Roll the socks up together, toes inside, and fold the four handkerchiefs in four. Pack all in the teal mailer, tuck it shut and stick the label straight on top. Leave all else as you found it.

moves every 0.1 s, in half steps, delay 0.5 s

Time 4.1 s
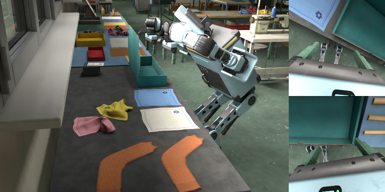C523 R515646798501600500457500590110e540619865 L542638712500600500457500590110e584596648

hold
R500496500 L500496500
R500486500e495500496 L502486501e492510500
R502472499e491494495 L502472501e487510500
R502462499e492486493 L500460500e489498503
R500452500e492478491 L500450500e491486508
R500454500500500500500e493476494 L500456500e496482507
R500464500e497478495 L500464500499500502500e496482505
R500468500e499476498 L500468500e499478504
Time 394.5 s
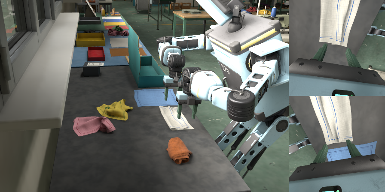C523 R541667619495600499402495482060e533609695 L553666564495600499598505518060e592616497

R500508500 L500508500
R500508500 L500508500
R500506500
R500502500 L500502500
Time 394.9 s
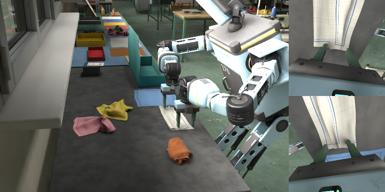C523 R540676619501600500402501481060e534615694 L553675564500600500598500518060e593620498

hold
hold
R504500501 L504500501
R508500502 L508500502
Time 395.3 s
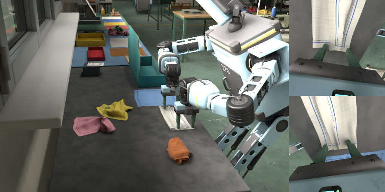C523 R540678619500600500402500482060e534616694 L553677564500600500598500518060e593621498

R508500502 L508500500
R508500502 L508498500
R508500500 L508498502
R508500500 L508500502
R508500500 L508500500
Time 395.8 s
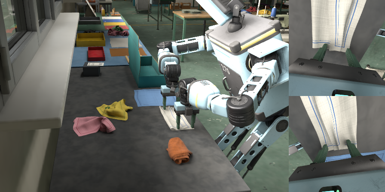C523 R540678619500600500402500481060e534616694 L554677564500600500598500518060e593621498

R510500503 L510500501
R510500503 L508500502
R508500502 L508500502
R508500502 L508500500
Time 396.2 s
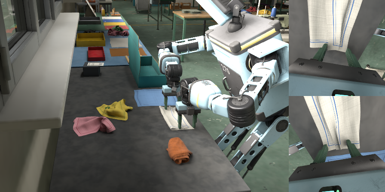C523 R542678619500600500402500482060e535616694 L555677564500600500598500518060e594621498

R508498500 L508500500
hold
L502500501
hold
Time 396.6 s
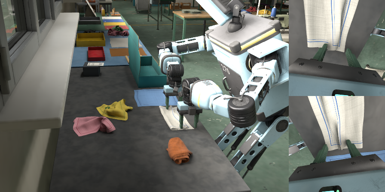C523 R544678619500600500402500482060e535616695 L557677565500600500598500518060e594621497

hold
R504500501 L504500501
R508500502 L508498502
R510500503 L510498501
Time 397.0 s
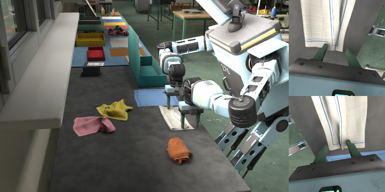C523 R546677620500600500402500481060e535616695 L559677565500600500598500518060e595621497

R510500503 L508498500
R508498500 L508500502
R508498500 L510500503
R510498501 L510498503
R510498503 L510496501
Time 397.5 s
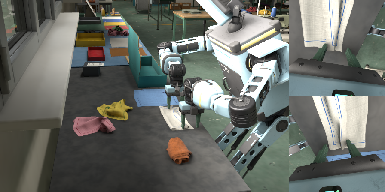C523 R546677620500600500402500481060e535617695 L560677565500600500598500518060e595621497

R510498503 L510496503
R508496502 L508498502
R508496502 L508498502
R508498500 L508498500
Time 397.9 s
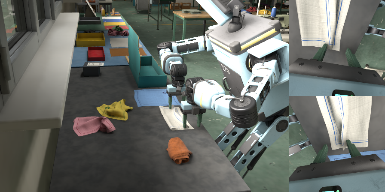C523 R548677620500600500402500481060e535617695 L561677565500600500598500518060e595622496

R510498501 L510498501
R510498501e498494499 L510498501
R506498502
hold
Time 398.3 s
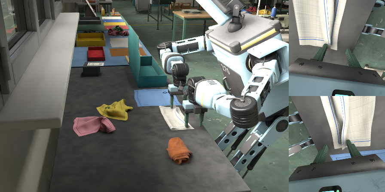C523 R550677620500600500402500481060e535617695 L563676566500600500598500518060e596622496

hold
hold
L500498500
R498496499 L500496500
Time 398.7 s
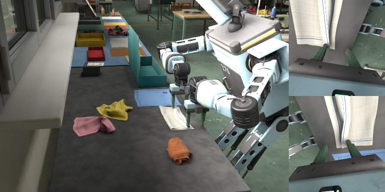C523 R552676621500600500402500481060e535616695 L565675566500600500598500518060e596621496

R496488499 L498488499
R496482499 L496482499e494484498
R496482499 L494480500
R496482499 L496482501
R494480498 L496482499
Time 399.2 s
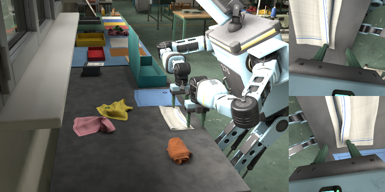C523 R552676621500600500402500481060e535616695 L565675566500600500598500518060e596621496

R496484499 L496484499
R498492499
hold
L500500500
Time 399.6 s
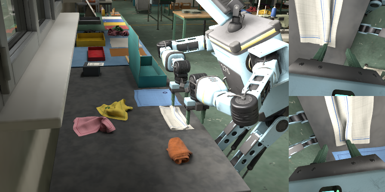C523 R551672621500600500402500481060e534614695 L565672566500600500598500518060e595619495

hold
R493502496500500500495 L491502502500500500494
R474506490 L470506502
R461508484500500500492 L456508502500500500491
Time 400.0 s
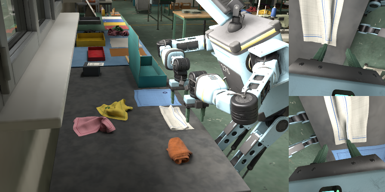C523 R551670620500600500402500481060e534613695 L564669566500600500598500518060e595618495

R457508483 L449508502
R465510486 L460510501
R483514493 L481514501
R496518499 L496518499
R500520500 L500518500
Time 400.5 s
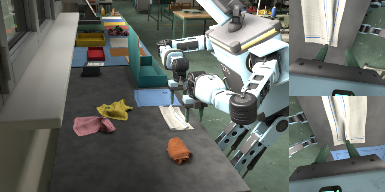C523 R548670619500600500402500481055e534613694 L561670566500600500598500518054e594618496

R500520500 L500520500
R500518500 L500520500
R500514500500500500493 L502514501500500500492
R504508501 L504506501
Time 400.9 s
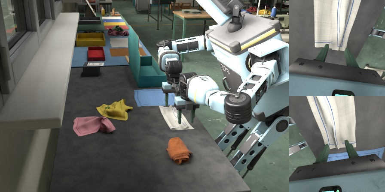C523 R541673617500600500402501481050e534614692 L553672566500600500598500518050e591620499

R504502501500500500486 L504502501500500500485
R504500501
R504500499500500500479 L504500501500500500478
R504500499
